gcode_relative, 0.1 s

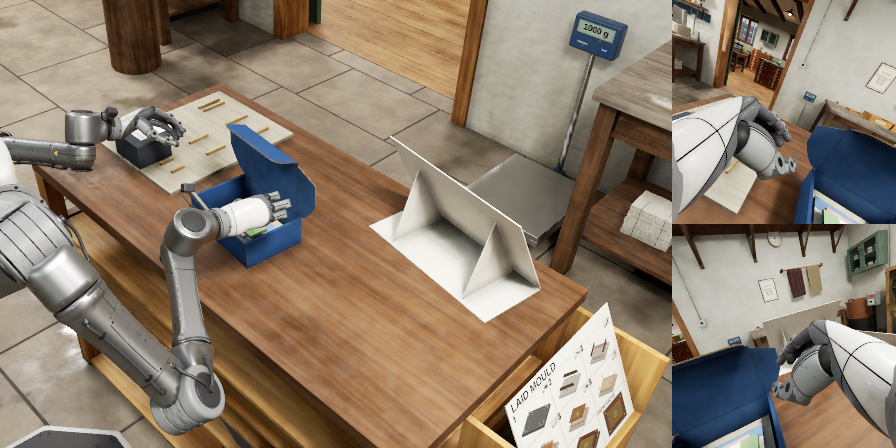R 605 -152 208, 70 49 -53, 70 -64 33, 34, tips 15 29 134, 25 72 135, 6 86 135, -11 74 132. L 613 226 196, 61 -62 -50, -76 -64 -14, 27, tips 15 -29 135, 24 -71 136, 6 -72 135, -12 -73 131. Base. Camera -164 -1187 1189, 54 56 -63, 75 -67 5

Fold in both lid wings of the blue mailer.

T1 G91 G1 X2.7 Y-8.7 Z-1.8 A3.6 B1.5 C0.7 S31.0
T1 M100 (middle) 0.0 -3.0 -0.2
T2 G91 G1 X0.0 Y0.0 Z0.0 A0.0 B0.0 C0.0 S26.8
